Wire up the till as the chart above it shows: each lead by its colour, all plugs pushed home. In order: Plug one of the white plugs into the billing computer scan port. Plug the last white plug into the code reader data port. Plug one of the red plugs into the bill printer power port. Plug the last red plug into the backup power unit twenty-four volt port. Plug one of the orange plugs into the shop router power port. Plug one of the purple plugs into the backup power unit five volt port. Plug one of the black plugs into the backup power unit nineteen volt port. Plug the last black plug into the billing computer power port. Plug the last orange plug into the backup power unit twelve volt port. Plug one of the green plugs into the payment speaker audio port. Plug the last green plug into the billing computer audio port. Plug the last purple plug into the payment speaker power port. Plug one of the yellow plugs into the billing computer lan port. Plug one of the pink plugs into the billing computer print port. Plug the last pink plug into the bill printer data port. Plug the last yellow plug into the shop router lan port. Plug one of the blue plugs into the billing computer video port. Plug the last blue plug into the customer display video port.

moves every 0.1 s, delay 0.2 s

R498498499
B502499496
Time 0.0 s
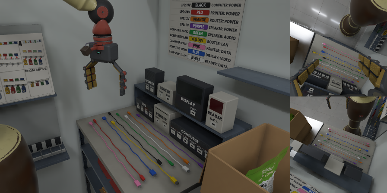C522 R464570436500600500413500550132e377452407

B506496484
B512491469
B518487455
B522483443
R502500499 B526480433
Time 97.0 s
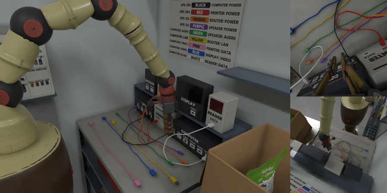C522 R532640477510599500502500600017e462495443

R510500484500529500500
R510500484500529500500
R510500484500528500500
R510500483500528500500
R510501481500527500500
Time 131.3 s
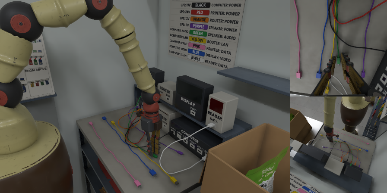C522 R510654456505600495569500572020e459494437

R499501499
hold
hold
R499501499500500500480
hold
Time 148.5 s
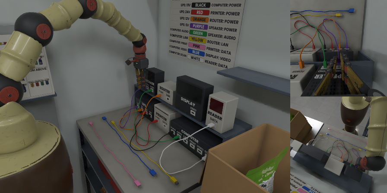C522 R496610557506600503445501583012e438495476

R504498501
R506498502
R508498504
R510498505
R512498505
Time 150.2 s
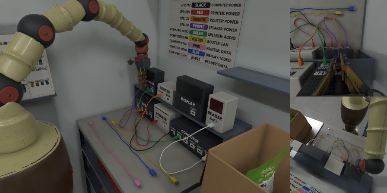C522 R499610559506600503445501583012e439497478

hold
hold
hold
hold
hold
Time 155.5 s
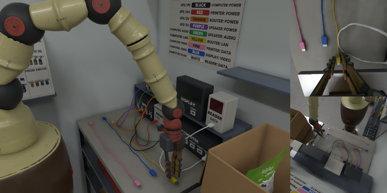C522 R528653419504600493584500554021e468496415

R498504501
R497503500500500500486
hold
hold
hold
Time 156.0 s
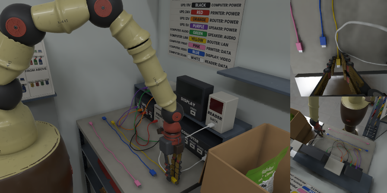C522 R528654419505600494584499554020e469497415

hold
hold
hold
hold
hold
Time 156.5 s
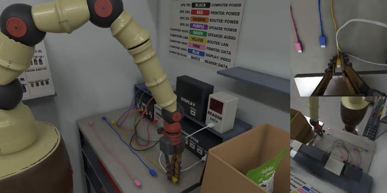C522 R529654419505600494584499554014e469497415

hold
R494493498499498501500
R489484496499495501500
R478478494499488500500
R464477494500481500500
R456480503500476500500
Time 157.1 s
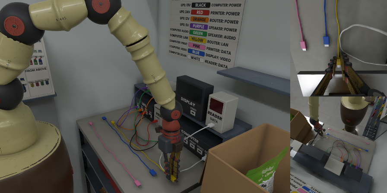C522 R525650418505600494579500561014e465492414

R455483515500474501500
R462486529500473501500
R470488539500472501500
R484491547500472501500
R498493550500472501500
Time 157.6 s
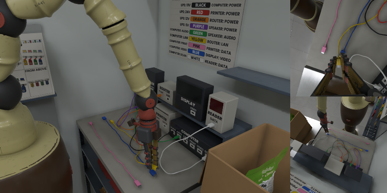C522 R504641427508600496543500590014e451480418

R513495549500472501500
R523496547501472501500
R532498542502472501500
R538501536501472500500
R542504527501473500500
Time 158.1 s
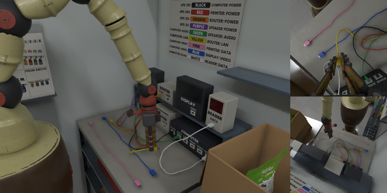C522 R511640452507600500493501600014e453483430

R544506519501474500500
R540507513501478499500
R534508509501482499500
R526507508501488499500
R519507507501493499500
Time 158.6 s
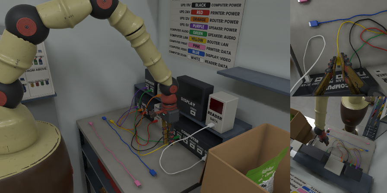C522 R533644463506600503451500587014e465494435

R513504506
R507500504500499499500
R505498503
R503498503
R502499502
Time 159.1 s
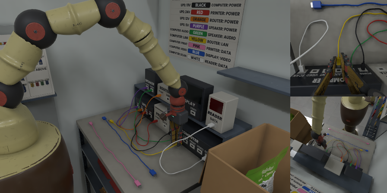C522 R540646466506600504446500584014e469499436

hold
hold
hold
hold
hold
hold
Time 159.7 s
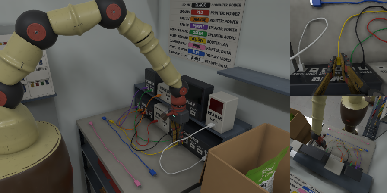C522 R541646466506600504446500584014e469500436

R500498499
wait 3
R501498500
R503498500
R503498500
R503499501
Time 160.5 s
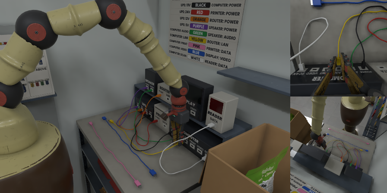C522 R541646466506600504446500584014e470501436

R503499502
R504498503
R507497504
R510498505
R512498507
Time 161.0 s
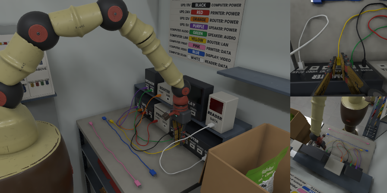C522 R543646467506600504445500584014e471502437

R513498507
R512498506
R508498504
R504498501
R499498499
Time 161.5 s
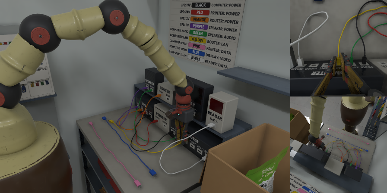C522 R545646469504600503445500584014e473505438

R499498498
hold
R500498499
hold
hold
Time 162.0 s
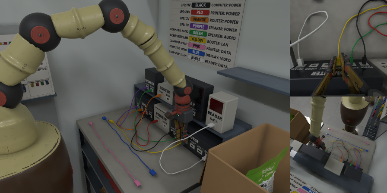C522 R545646469506600504445500584014e472503437

R500498499500501499510
R500498499500501499509
hold
R500498499501500500500
hold
R499498499500500500500
hold
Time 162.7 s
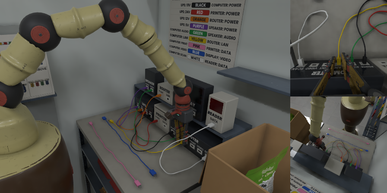C522 R546646469506600504446500584024e472503437

hold
hold
hold
R494488496
R487476492500501500500
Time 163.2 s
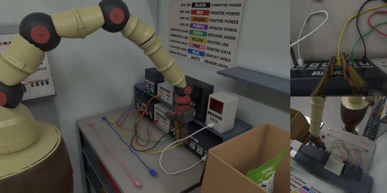C522 R546646469506600504446500584023e472503437

R479467486500506500500
R471466480500513500500
R468467478500520500500
R467469478500526501500
R467474477499529501500
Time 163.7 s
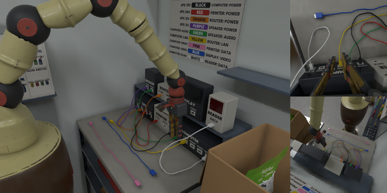C522 R536633462507600503457500590023e464491433

R468480476499530501500
R467493473500530501500
R467505470500530501500
R468512467499529501500
R470514466499529501500
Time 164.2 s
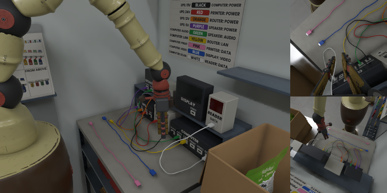C522 R517625447508600499514499599023e448476425

R472515464500529501500
R473515463500529500500
R473514463499529500500
R472514465499529500500
R472514469500526500500
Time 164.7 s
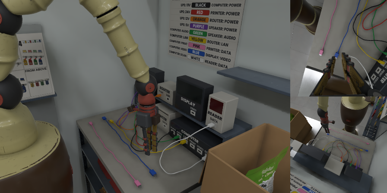C522 R503634429506600496563500578023e446475418

R474514474500521500500
R481513480499514501500
R488513487499507501500
R495510493
R498506496
